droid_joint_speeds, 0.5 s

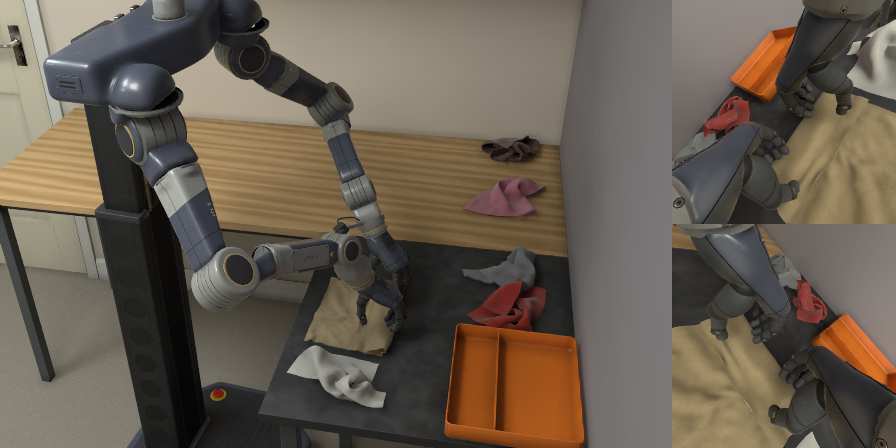R joints 31 48 -106 79 30 -45 44, 457 -20 44, -14 -1 -99, 87 47 -12, 40, tips 15 19 124, 21 74 125, 4 74 125, -13 75 122, -28 77 109. L joints 47 49 -114 87 25 -46 51, 444 89 46, -14 -1 -99, -93 33 12, 40, tips 15 -20 124, 21 -74 125, 4 -75 125, -12 -75 122, -28 -77 109. Torso joints 705. Base. Camera 761 -1295 1129, -25 81 -54, 96 29 -1

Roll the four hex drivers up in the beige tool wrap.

[-0.01, 0.01, 0.01, -0.02, 0.02, 0.01, -0.01, 0.58, 0.000, 0.000, 0.000, 0.000, 0.000, 0.000, 0.000, 0.000, 0.000, 0.000, 0.000, 0.000, 0.000, 0.000, 0.000, -0.01, 0.00, 0.01, -0.02, 0.00, 0.00, 0.00, 0.59, 0.000, 0.000, 0.000, 0.000, 0.000, 0.000, 0.000, 0.000, 0.000, 0.000, 0.000, 0.000, 0.000, 0.000, 0.000, 0.000, 0.000, 0.000, 0.000]
